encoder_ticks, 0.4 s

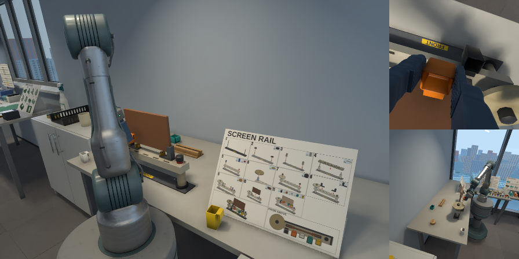R joints -75 4 120 -17 50 71, 197 403 196, 25 6 -97, -24 97 0, 43. Torso joints 63. Base. Camera -145 -645 588, 54 77 -34, 80 -59 -7
1196,2093,3411,1855,2620,2855,43,63,0,0,2048

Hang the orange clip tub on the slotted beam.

1193,2144,3463,1824,2520,2902,39,63,0,0,2048
